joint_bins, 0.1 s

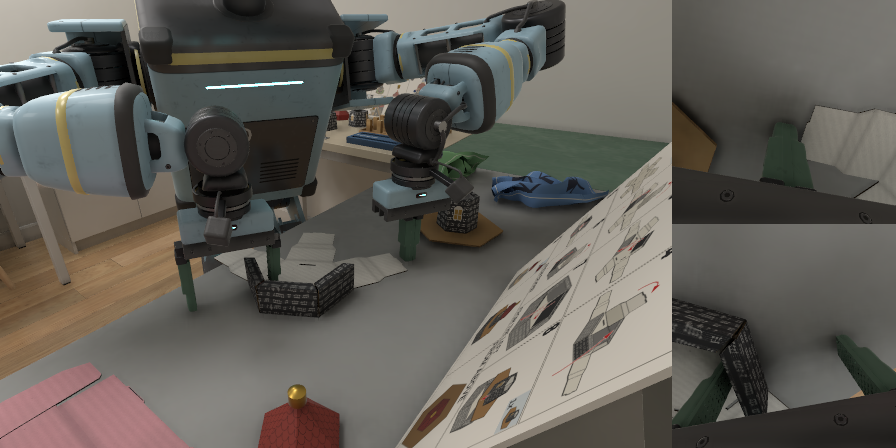R joints 120 32 -94 115 -95 88 -98, 442 -111 15, 0 -3 -100, 2 -100 3, 100. L joints 137 40 -115 120 91 -71 79, 438 167 12, 0 0 -100, 2 -100 0, 0. Torso joints 313. Base. Camera 919 -150 337, -84 33 -44, 38 93 -1

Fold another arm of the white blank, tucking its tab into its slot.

128 128 128 128 128 128 128 232 128 124 128 126 128 126 129 1 128 128 128 128
